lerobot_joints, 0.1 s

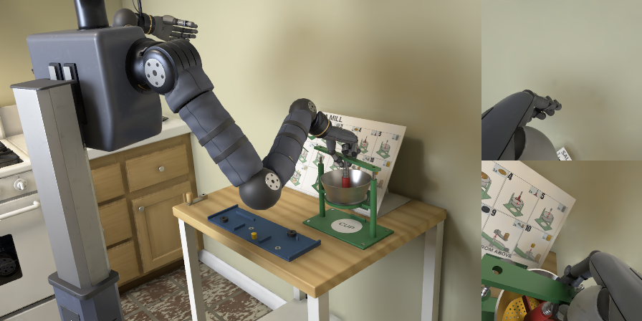R joints 4 34 0 112 5 -78 45, 521 -415 210, 14 -7 -99, 81 -56 15, 2, tips 17 40 122, 24 56 125, 6 58 123, -10 43 56, -22 42 51. L joints 56 38 -27 139 32 -91 133, 517 115 610, 59 -79 -19, -77 -62 16, 96, tips 15 12 123, 21 -106 124, 4 -106 125, -13 -107 122, -28 -104 102. Torso joints 917. Base. Camera -670 -989 693, 74 59 -33, 60 -80 -8
{"right_j1.pos": 4.4, "right_j2.pos": 33.8, "right_j3.pos": -0.3, "right_j4.pos": 111.5, "right_j5.pos": 4.7, "right_j6.pos": -78.4, "right_j7.pos": 45.1, "right_grip.pos": 3, "right_thumb_x.pos": 16.6, "right_thumb_y.pos": 39.5, "right_thumb_z.pos": 122.1, "right_index_x.pos": 23.8, "right_index_y.pos": 56.4, "right_index_z.pos": 125.5, "right_middle_x.pos": 6.0, "right_middle_y.pos": 57.6, "right_middle_z.pos": 123.4, "right_ring_x.pos": -9.7, "right_ring_y.pos": 42.9, "right_ring_z.pos": 56.0, "right_little_x.pos": -22.0, "right_little_y.pos": 42.2, "right_little_z.pos": 50.8, "left_j1.pos": 56.4, "left_j2.pos": 37.5, "left_j3.pos": -27.4, "left_j4.pos": 138.6, "left_j5.pos": 32.1, "left_j6.pos": -90.6, "left_j7.pos": 133.4, "left_grip.pos": 100, "left_thumb_x.pos": 15.0, "left_thumb_y.pos": 12.0, "left_thumb_z.pos": 123.1, "left_index_x.pos": 21.1, "left_index_y.pos": -105.7, "left_index_z.pos": 124.2, "left_middle_x.pos": 4.0, "left_middle_y.pos": -106.2, "left_middle_z.pos": 125.3, "left_ring_x.pos": -12.6, "left_ring_y.pos": -106.9, "left_ring_z.pos": 121.5, "left_little_x.pos": -28.2, "left_little_y.pos": -104.4, "left_little_z.pos": 102.2, "t1.pos": 917.0, "forward.pos": 0.0, "left.pos": 0.0, "turn_left.pos": 0.0}

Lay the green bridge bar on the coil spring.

{"right_j1.pos": 4.4, "right_j2.pos": 33.9, "right_j3.pos": -0.3, "right_j4.pos": 111.5, "right_j5.pos": 4.7, "right_j6.pos": -78.3, "right_j7.pos": 45.0, "right_grip.pos": 0, "right_thumb_x.pos": 15.3, "right_thumb_y.pos": 53.4, "right_thumb_z.pos": 116.3, "right_index_x.pos": 22.6, "right_index_y.pos": 50.3, "right_index_z.pos": 123.6, "right_middle_x.pos": 5.4, "right_middle_y.pos": 49.3, "right_middle_z.pos": 119.6, "right_ring_x.pos": -9.9, "right_ring_y.pos": 42.2, "right_ring_z.pos": 55.8, "right_little_x.pos": -21.6, "right_little_y.pos": 42.3, "right_little_z.pos": 50.8, "left_j1.pos": 56.3, "left_j2.pos": 37.6, "left_j3.pos": -27.3, "left_j4.pos": 138.6, "left_j5.pos": 32.2, "left_j6.pos": -90.6, "left_j7.pos": 133.4, "left_grip.pos": 100, "left_thumb_x.pos": 15.0, "left_thumb_y.pos": 12.0, "left_thumb_z.pos": 123.1, "left_index_x.pos": 21.1, "left_index_y.pos": -105.6, "left_index_z.pos": 124.2, "left_middle_x.pos": 4.0, "left_middle_y.pos": -106.2, "left_middle_z.pos": 125.3, "left_ring_x.pos": -12.6, "left_ring_y.pos": -106.9, "left_ring_z.pos": 121.5, "left_little_x.pos": -28.2, "left_little_y.pos": -104.4, "left_little_z.pos": 102.2, "t1.pos": 917.1, "forward.pos": 0.0, "left.pos": 0.0, "turn_left.pos": 0.0}
